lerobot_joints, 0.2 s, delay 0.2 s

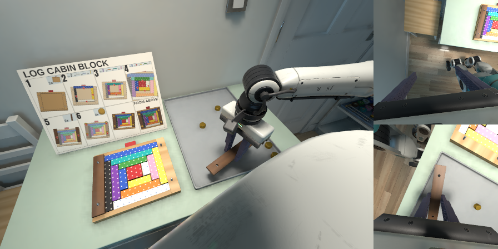R joints 60 87 -71 138 -99 84 -41, 284 -328 75, 0 0 -100, 100 5 0, 33. L joints 33 120 -10 124 126 -96 25, 260 402 307, 0 0 -100, 0 -100 0, 128. Torso joints 357. Base. Head -34 48. Camera 135 -45 524, 55 -38 -74, -56 -83 0
{"right_j1.pos": 60.3, "right_j2.pos": 87.0, "right_j3.pos": -71.4, "right_j4.pos": 138.5, "right_j5.pos": -99.3, "right_j6.pos": 83.7, "right_j7.pos": -41.0, "right_grip.pos": 26, "left_j1.pos": 33.2, "left_j2.pos": 120.2, "left_j3.pos": -9.6, "left_j4.pos": 124.0, "left_j5.pos": 126.0, "left_j6.pos": -96.4, "left_j7.pos": 24.7, "left_grip.pos": 100, "t1.pos": 356.6, "forward.pos": 0.0, "left.pos": 0.0, "turn_left.pos": 0.0, "pan.pos": -34.4, "tilt.pos": 48.0}

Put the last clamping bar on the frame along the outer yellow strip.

{"right_j1.pos": 66.3, "right_j2.pos": 73.9, "right_j3.pos": -74.3, "right_j4.pos": 134.8, "right_j5.pos": -99.5, "right_j6.pos": 89.4, "right_j7.pos": -50.6, "right_grip.pos": 18, "left_j1.pos": 33.3, "left_j2.pos": 120.2, "left_j3.pos": -9.6, "left_j4.pos": 123.9, "left_j5.pos": 126.0, "left_j6.pos": -96.4, "left_j7.pos": 24.7, "left_grip.pos": 100, "t1.pos": 356.5, "forward.pos": 0.0, "left.pos": 0.1, "turn_left.pos": 0.0, "pan.pos": -34.3, "tilt.pos": 48.0}
